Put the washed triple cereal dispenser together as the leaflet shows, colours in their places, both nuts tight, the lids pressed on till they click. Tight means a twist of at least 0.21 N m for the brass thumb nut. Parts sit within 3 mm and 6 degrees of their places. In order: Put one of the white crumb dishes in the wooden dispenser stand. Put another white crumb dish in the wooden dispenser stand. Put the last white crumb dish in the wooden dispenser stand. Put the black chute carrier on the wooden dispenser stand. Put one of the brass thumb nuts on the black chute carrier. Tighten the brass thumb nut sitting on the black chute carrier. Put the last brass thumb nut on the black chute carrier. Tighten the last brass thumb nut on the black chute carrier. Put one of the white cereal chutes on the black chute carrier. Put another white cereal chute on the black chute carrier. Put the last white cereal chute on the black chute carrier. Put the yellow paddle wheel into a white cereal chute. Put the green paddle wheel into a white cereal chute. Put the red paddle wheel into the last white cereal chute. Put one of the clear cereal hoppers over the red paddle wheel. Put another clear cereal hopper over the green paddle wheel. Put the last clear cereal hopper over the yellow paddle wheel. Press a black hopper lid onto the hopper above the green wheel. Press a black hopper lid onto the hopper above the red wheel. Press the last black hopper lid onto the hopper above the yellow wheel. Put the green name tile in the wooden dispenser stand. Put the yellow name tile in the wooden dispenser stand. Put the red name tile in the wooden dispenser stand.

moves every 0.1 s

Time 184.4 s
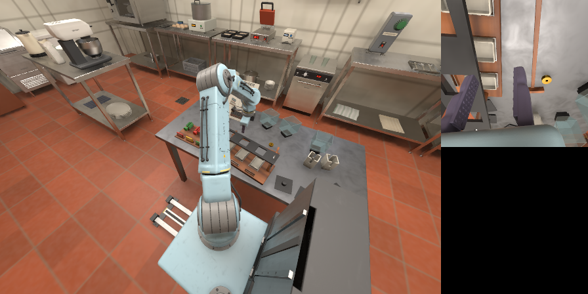C549 R538653422500600500532500595046e494557369

R522506498500471500500
R521510498500471500500
R522513498500471500500
R523515498500471499500
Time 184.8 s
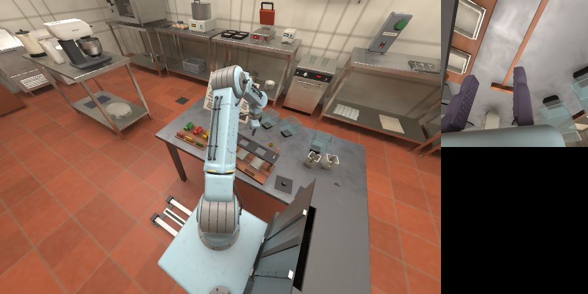C549 R547658421500600500489500599046e506558369

R523515499500471499500
R522515499500470500500
R522515498500471500500
R522515498500471500500
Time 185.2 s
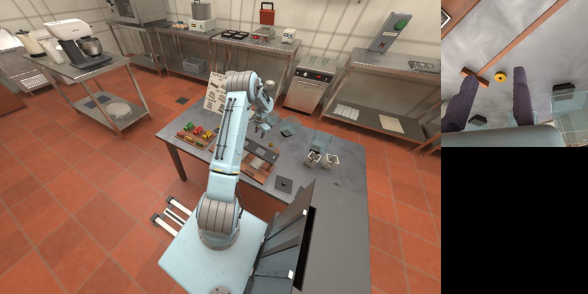C549 R557665421500600500447500585046e518562370

R522516498500470500500
R523515498500471500500
R522516498500471500500
R522517499500471500500
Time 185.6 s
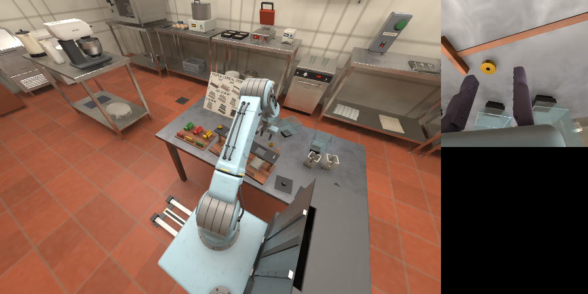C549 R567672420499600500415500553046e529567369

R522518498500471499500
R522518498500471499500
R522519498500472500500
R521519498500472500500
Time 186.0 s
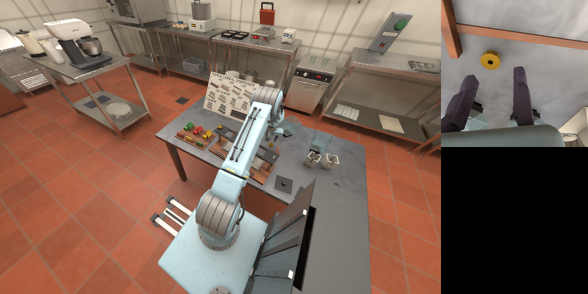C549 R576680419500600500401500512046e540574368

R519516498500475500500
R514512499500482500500
R508507500500489500500
R504503500
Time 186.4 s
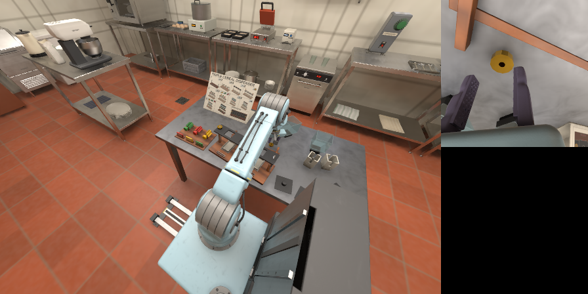C549 R582684419500600500401500488046e547580367

hold
R500500500
hold
R499505501
R499515502
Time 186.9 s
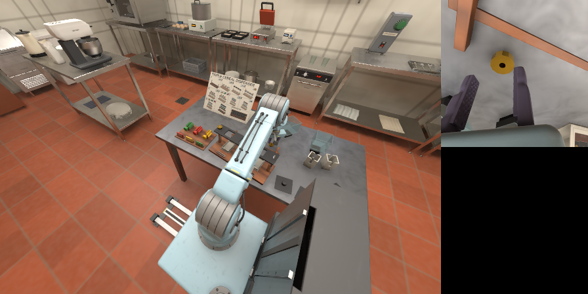C549 R582686419500600500401500488046e548581368

R499521502
R501519502
R502513501
hold
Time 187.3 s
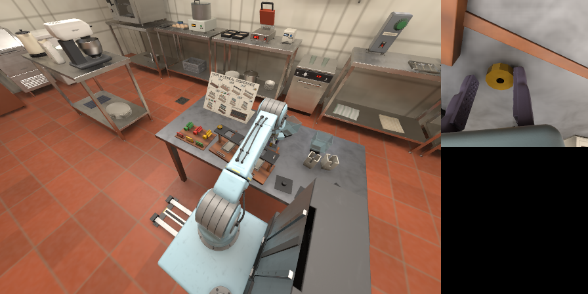C549 R582693420500600500401500488046e549587369

hold
R500500500501500500460
R500500500500500500460
R500500500500500500460
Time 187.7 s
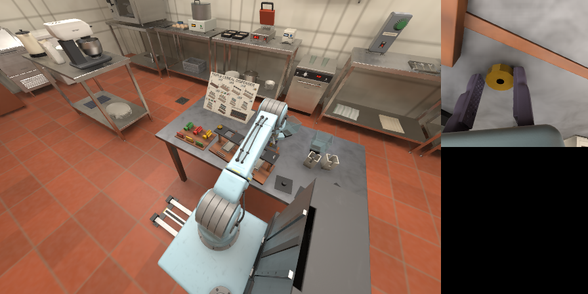C549 R582693420500600500401500488032e549587369

R500500500500500500462
hold
hold
hold
hold
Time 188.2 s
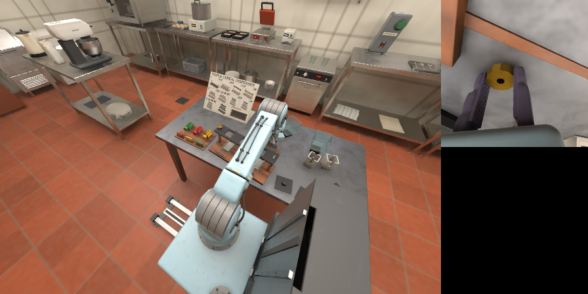C549 R582693420500600500401500488030e549587369

R499492496500496500500
R498483491500492500500
R496476484500485500500
R495475477500478500500
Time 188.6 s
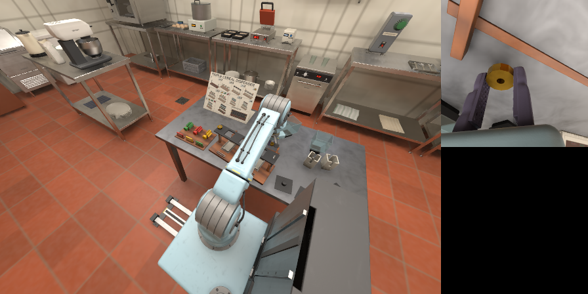C549 R581687416500600500403500475030e549580366

R494473472500473500500
R493471470500471500500
R493470470500471501500
R494470469499471501500
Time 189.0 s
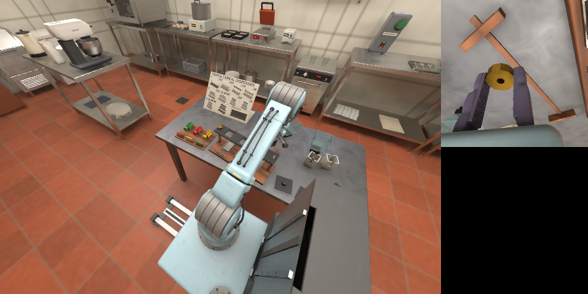C549 R578675404500600501422500438030e551564355

R494470469499470500500
R493470470500470500500
R493470469500471501500
R493470468499471501500
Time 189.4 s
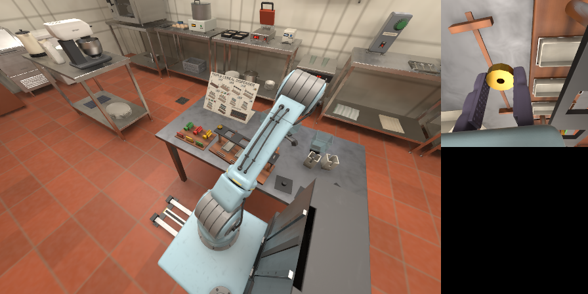C549 R576662390500600501457500410030e552550340

R493473469499470500500
R494477470500470500500
R494483470500471501500
R494488469499471501500
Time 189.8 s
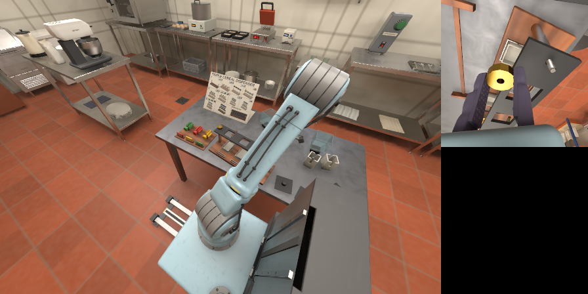C549 R573651377499600500500500400030e550540327

R493492470499471500500e503489472
R494494472500473500500e503490474
R496496478500479501500e501493481
R497498485499485501500
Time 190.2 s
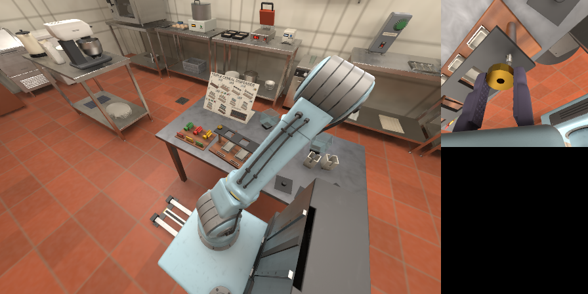C549 R570649365499600500539500408030e551535316

R498499491499492500500
hold
hold
hold
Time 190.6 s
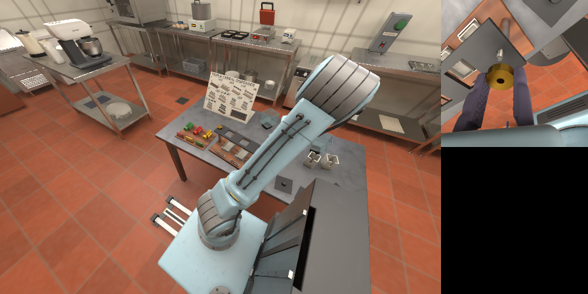C549 R570649363499600499545499411030e551535314

R502504503501501500500
R503509505
R503510504
R501509502501500500500
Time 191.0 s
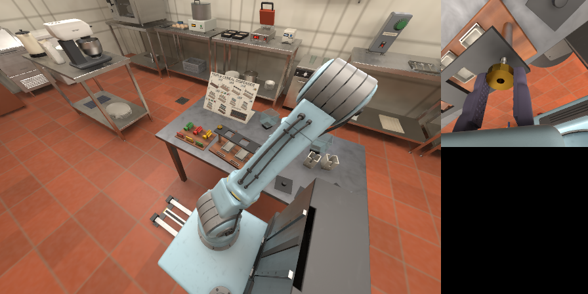C549 R571652364499600500545500411030e552537316

R500508500
R500508500
R500509500
R500508500
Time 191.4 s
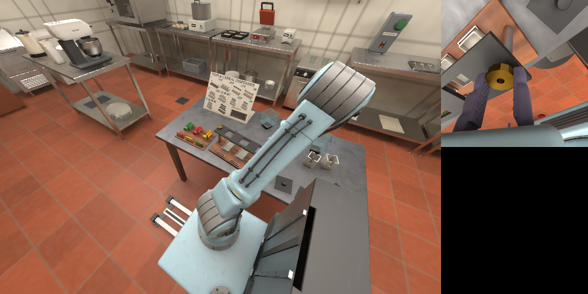C549 R571656364499600501545501411030e554539318

R500505500
R500502501
hold
hold
R499502500500514500500
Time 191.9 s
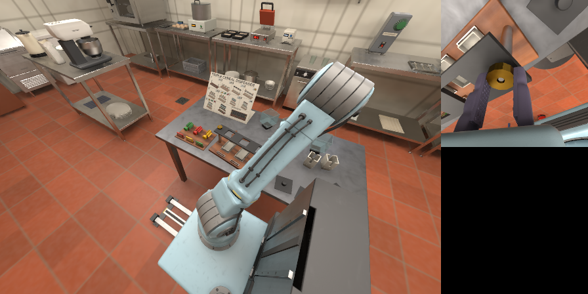C549 R571656364499600500543501410029e555539319

R497502500500530500500
R495502500500544500500
R493502501501553500500
R493502502501556500500
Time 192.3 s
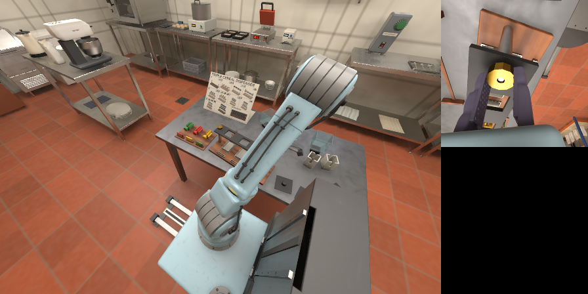C549 R568656364500600501477501403029e549537323

R493502504501558500500
R494501505501558500500
R495501506501557500500
R496501507501557500500
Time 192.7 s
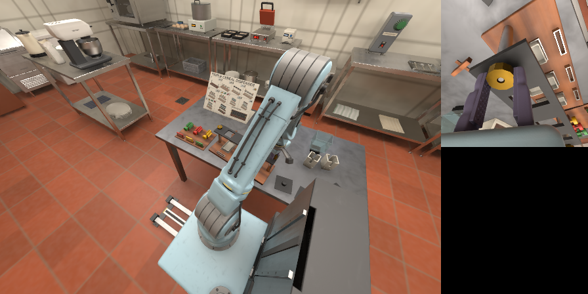C549 R566656366500600500411500454029e541536330

R497501507501557500500
R499501507501558500500
R500501507501558500500
R501501507501558500500
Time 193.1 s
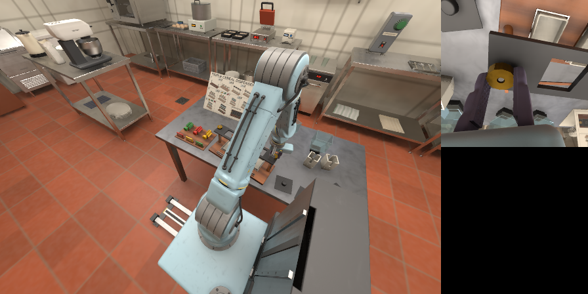C549 R566656369501600500407501537029e533537338

R503501506500558500500
R504501505500557500500
R504501504500557500500
R505501503500557500500
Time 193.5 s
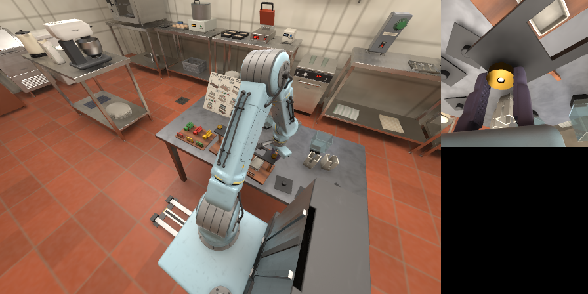C549 R569656371501600499466501594029e526540346

R506501502500558500500
R506501500500558500500
R505501499500558500500
R505501498500558500500
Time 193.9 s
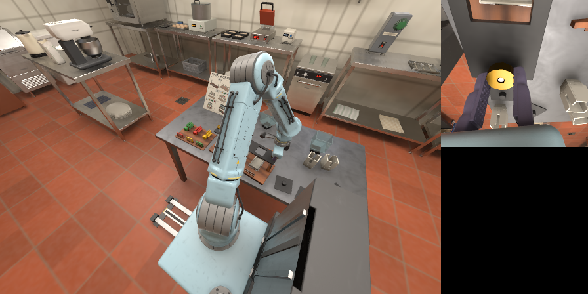C549 R572657371500600499549501587029e520544353

R504501497500558500500
R503501496500558500500e487513516
R502501495500557500500
R500501495500557500500
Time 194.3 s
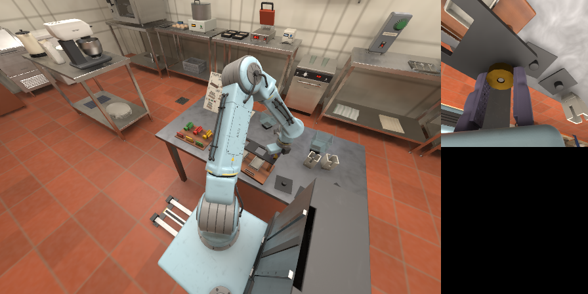C549 R573656368499600499598501521029e515549360

R499501494500558500500
R497501494500558500500
R496501495500557500500
R495501496500557500500
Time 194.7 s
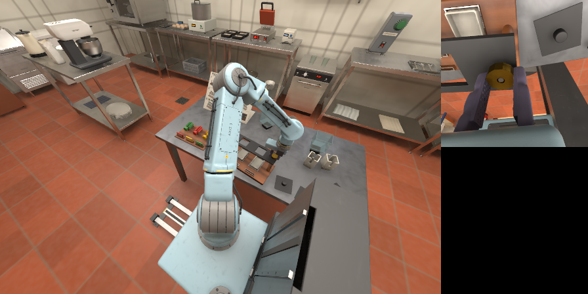C549 R572656365499600500580501440029e507557368

R494501496500556500500
R495501498500544500500
R496501499500531500500
R497501500500516500500
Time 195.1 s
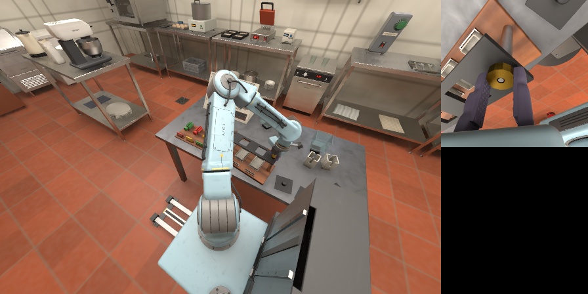C549 R570656364499600501534501406029e501565374

R499501500500506500500
R499501500500501500500
hold
R500501500500499500515
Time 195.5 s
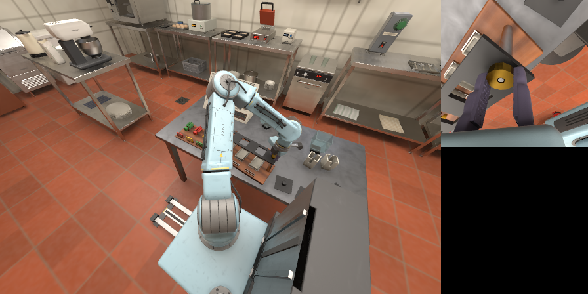C549 R570656364499600501532501405029e500566374

hold
hold
R500500501500500500500
hold
R501500498
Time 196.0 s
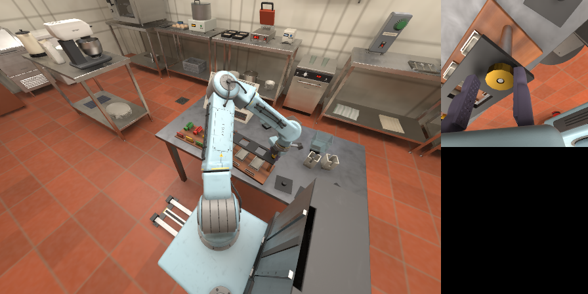C549 R570657364499600500532501405044e500566374

R503500496500498500500
R504500498500486500500
R505500501500472500500
R506500504500459500500
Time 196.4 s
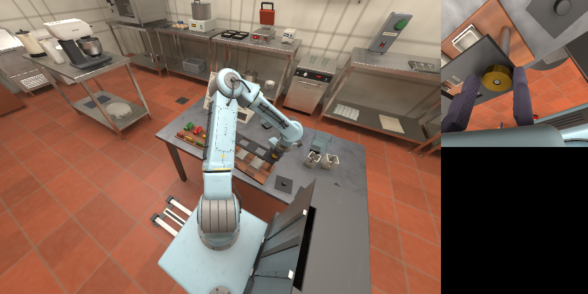C549 R572657363499600500558501418044e503563373

R507500506500449500500
R506500507500446500500e520478482
R505500508500445500500
R503499509500445500500
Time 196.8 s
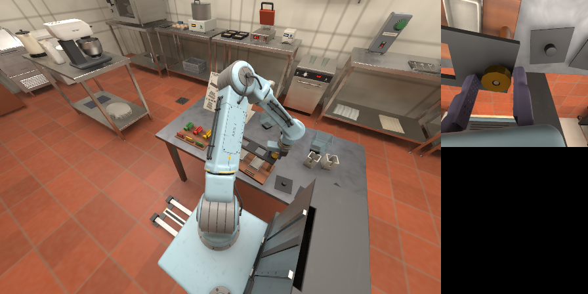C549 R575657367499600499599501486044e511555366

R501499510500445500500
R498500510500445500500
R497500510500445500500
R495499508500446500500
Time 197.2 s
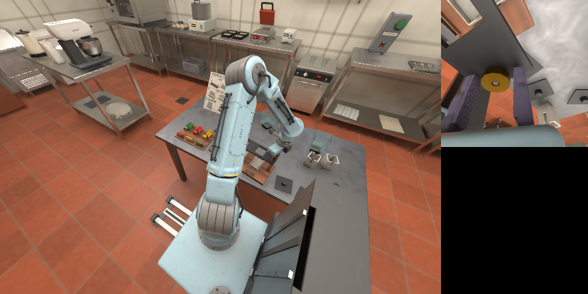C549 R574657371500600499577500564044e517548359

R493499507499445500500
R492500505499446500500
R491500504500446500500
R490500501500445500500
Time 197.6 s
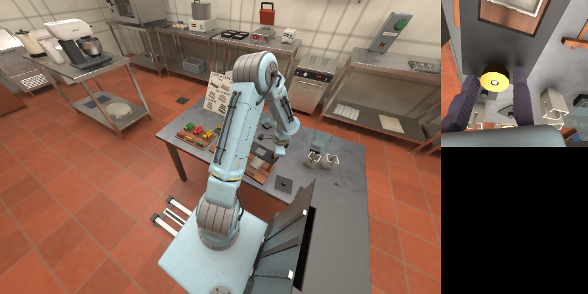C549 R570657373501600499504501600044e522543352

R490500500500444500500
R491500498500446500500
R491500495500446500500
R492499494500446500500
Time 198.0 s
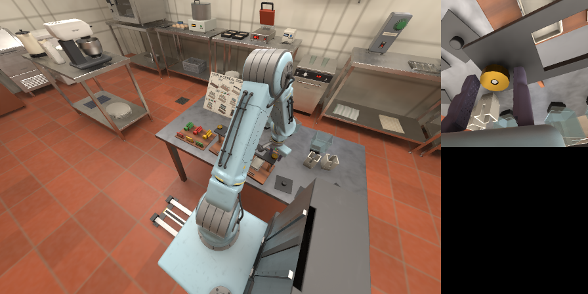C549 R566657372501600500429500570044e528539344

R494500493499445500500
R496500491500446500500
R497500490500446500500
R499500490500446500500
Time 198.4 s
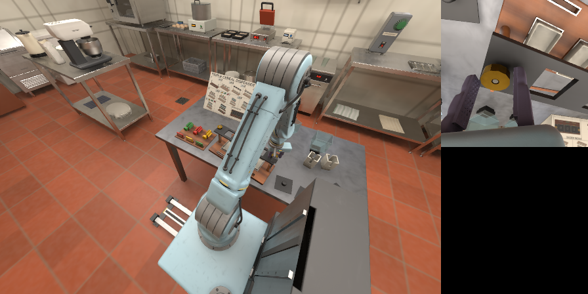C549 R564657368501600501400501495044e534536336

R501500491500446500500
R504500491500445500500
R505500491500445500500
R506500492500445500500
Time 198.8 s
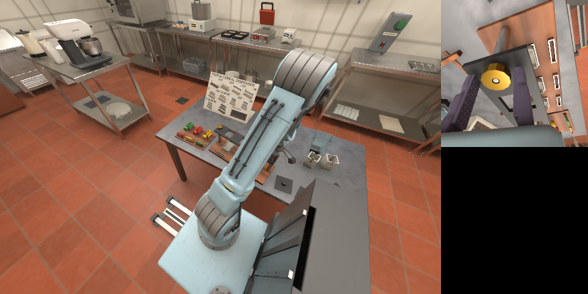C549 R566657364500600501436501423044e542536328

R508500494500445500500
R509500496500445500500
R510500498500445500500
R510500500500445500500
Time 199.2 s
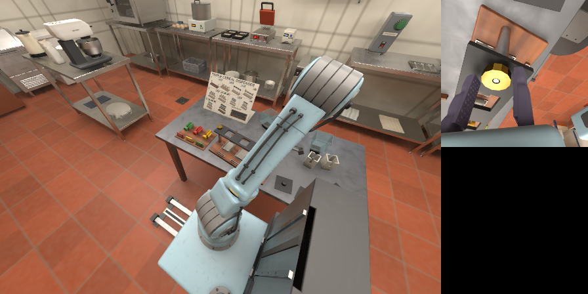C549 R570656363499600501514501401044e550537321

R510500502500448500500
R507500503499458500500
R504500503500471500500
R500501504500485500500
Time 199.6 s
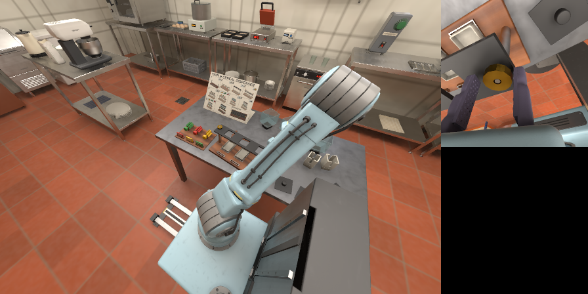C549 R572657364499600500564501424044e557540317

R499500504500495499460
R498500504500499499460
R499500501500501500460
R499500501500501500464
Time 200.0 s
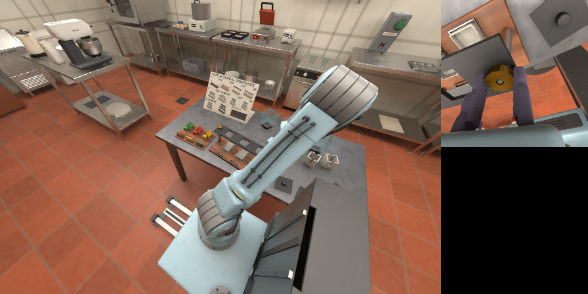C549 R572657365500600500566500425031e556540318

hold
hold
hold
hold
R498500500500514500500
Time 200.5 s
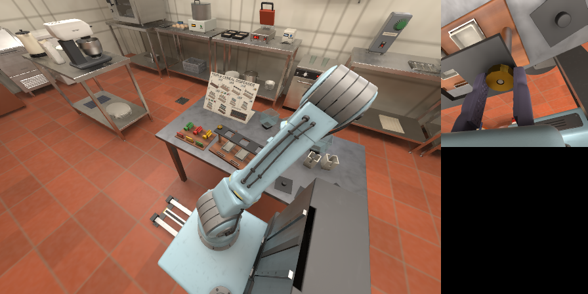C549 R572657365500600500566500425031e556540318

R497500499500530500500
R495500498500543500500
R494500499501551500500
R493500500501556500500
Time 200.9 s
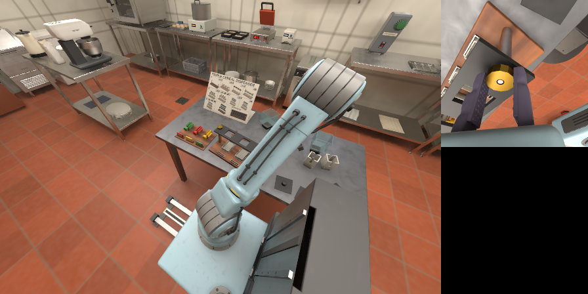C549 R570657364500600500514500401031e551538322

R493500502501556500500
R494500503501556500500
R495499505501555500500
R496499506501556500500
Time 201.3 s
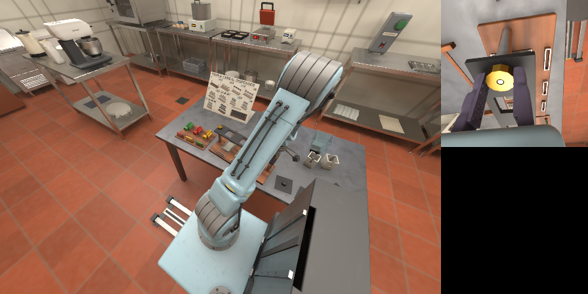C549 R567657365500600500436499423031e543536328

R497499507500556499500
R498499507500555499500e485500514
R500499508501555499500e487501513
R501499508501555499500e485502515
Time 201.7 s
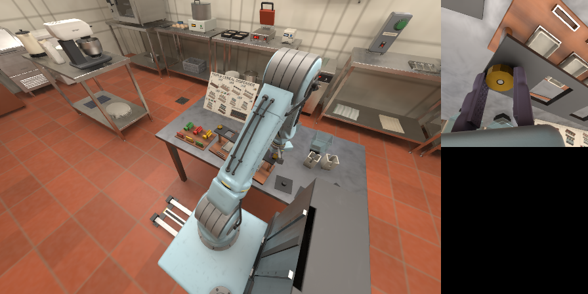C549 R566657367499600499400499497031e537537335

R503499507501555499500e484503517
R504499507500555499500
R505499506500555499500
R506499505500555500500
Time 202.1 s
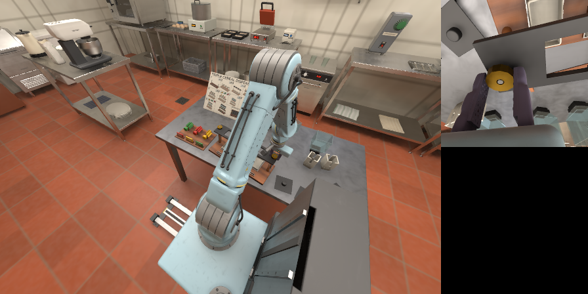C549 R567657370500600500430500571031e530538342

R507499504500555500500
R508499502500555500500
R508499501500554500500
R508499499500554500500
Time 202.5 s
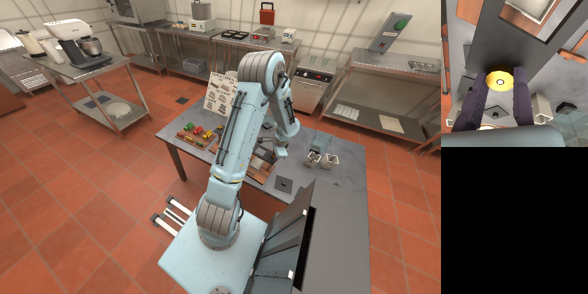C549 R570657371499600500506500600031e524542349

R507499498500555500500
R507499497500555500500
R506499496500554500500
R505499494500556500500
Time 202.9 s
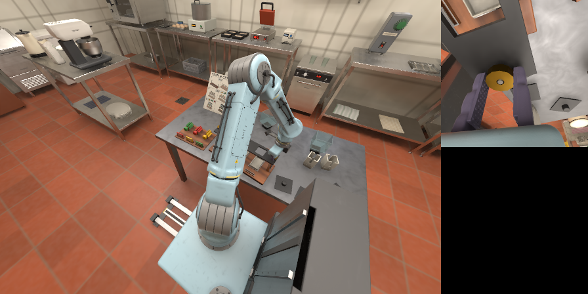C549 R573657370500600500577500564031e518546357

R503498494500556500500e485512515
R502498493500555500500e485513515
R500498493500555500500e484515516
R499498494500555500500e483516517
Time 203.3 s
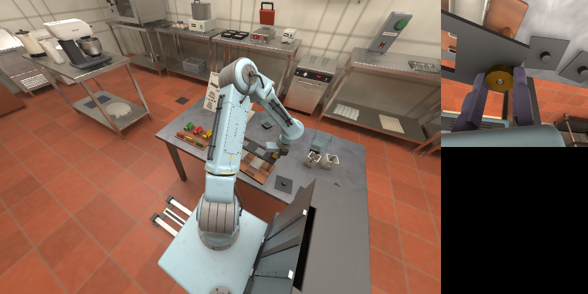C549 R573657367500600500599500485031e512552364

R497498494500555500500
R496498495500556500500
R495498496500553500500
R496498497500543500500
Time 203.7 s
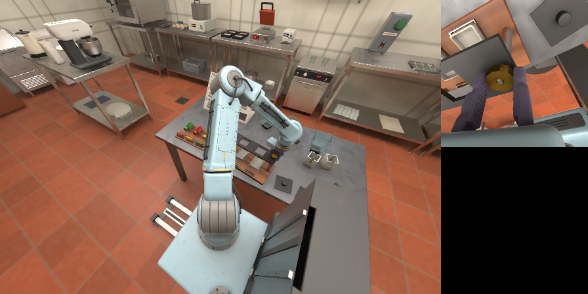C549 R572657364500600500557500418031e504561371

R497498499500529500500
R498498500500515500500
hold
R500498500500501500500
